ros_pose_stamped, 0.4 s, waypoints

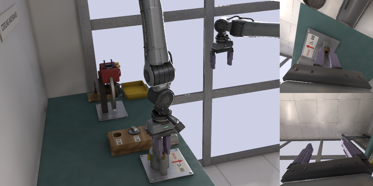R 391 30 180, 0 0 -100, 0 100 0, 94. L -77 604 104, 0 0 -100, -5 100 0, 18. Base. Camera -894 980 715, 86 -32 -40, -38 -92 -7
right_pose: {position: {x: 0.3911, y: 0.0304, z: 0.1803}, orientation: {x: 0.000, y: -1.000, z: 0.000, w: 0.000}}
right_gripper: {position: 0.0940}
left_pose: {position: {x: -0.0769, y: 0.6043, z: 0.1040}, orientation: {x: 0.023, y: -1.000, z: -0.002, w: 0.000}}
left_gripper: {position: 0.0183}
base: {forward: 0.0000, left: 0.0000, turn_left: 0.000}

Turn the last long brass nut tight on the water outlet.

left_pose: {position: {x: -0.0762, y: 0.6045, z: 0.1023}, orientation: {x: 0.444, y: -0.896, z: -0.003, w: 0.001}}
